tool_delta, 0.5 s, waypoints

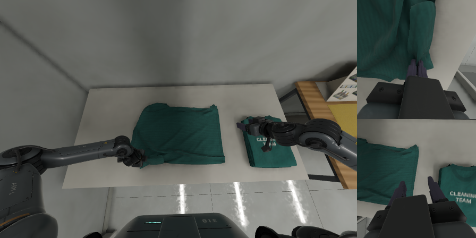R 349 591 204, -14 86 48, 96 -1 29, 59. L -226 807 38, 0 100 0, -7 0 -100, 7. Base. Camera 865, 0 93 36, 100 0 0

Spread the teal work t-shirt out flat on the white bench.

R500500500 L500501503500500500500 B500500500
